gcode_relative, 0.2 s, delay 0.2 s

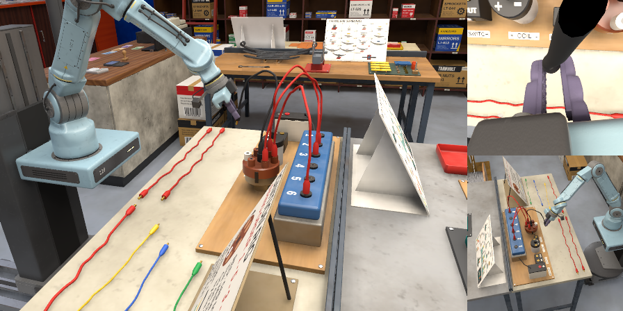R 630 36 203, 51 11 -85, 23 -97 1, 14. Base. Camera 943 -998 575, -27 86 -43, 96 29 -3

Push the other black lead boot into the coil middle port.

G91 G1 X22.0 Y28.0 Z-1.1 A0.7 B-3.5 C-3.4 S0.4
